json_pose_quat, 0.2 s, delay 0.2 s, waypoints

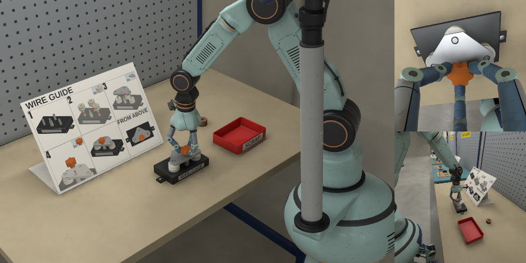R 402 139 91, 0 1 -100, -73 -69 -1, 26, tips 0 -21 146, 18 10 146, -19 10 146. Base. Camera -558 1183 1046, 56 -64 -53, -76 -66 -1
{"arm": {"position": [0.402, 0.139, 0.091], "rotation": [0.004, -0.919, 0.395, 0.000], "gripper": 0.026, "thumb": [0.000, -0.021, 0.146], "index": [0.018, 0.010, 0.146], "middle": [-0.019, 0.010, 0.146]}, "base": [0.000, 0.000, 0.000]}

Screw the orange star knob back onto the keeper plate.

{"arm": {"position": [0.402, 0.138, 0.090], "rotation": [0.004, -0.875, 0.485, -0.001], "gripper": 0.046, "thumb": [0.000, -0.031, 0.146], "index": [0.027, 0.015, 0.146], "middle": [-0.027, 0.015, 0.146]}}
